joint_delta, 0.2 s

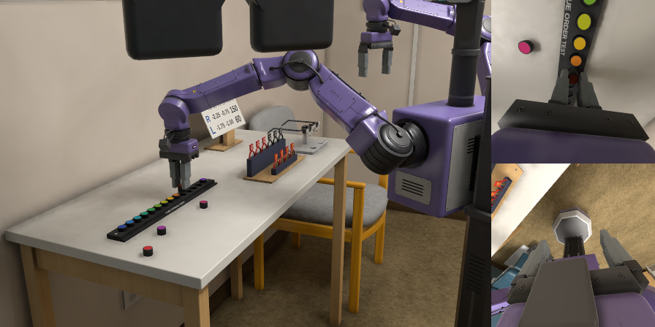R joints 149 24 70 84 95 130 -170, 416 -80 1094, 0 0 -100, 0 -100 0, 94. L joints 132 11 -52 73 56 -82 -94, 474 589 846, 0 0 -100, 87 50 0, 20. Torso joints 558. Base. Camera -726 1169 1309, 80 -53 -30, -56 -83 -2

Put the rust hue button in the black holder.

L488501504507502519487480 B500500500
